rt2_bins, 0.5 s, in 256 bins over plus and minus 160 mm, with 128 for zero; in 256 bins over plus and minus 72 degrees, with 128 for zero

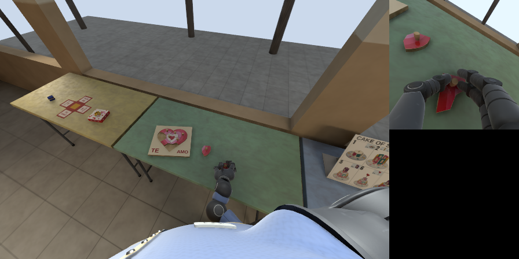R 500 -277 38, 71 -36 -60, -21 -93 31, 12, tips 0 -18 177, 15 16 178, -15 18 178. Base. Head -10 50. Camera 127 -18 881, 64 -11 -77, -17 -99 0

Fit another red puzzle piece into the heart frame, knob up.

0 128 128 128 128 128 128 254 128 131 127 128 125 127 128 126 127 128 128 128 128 128
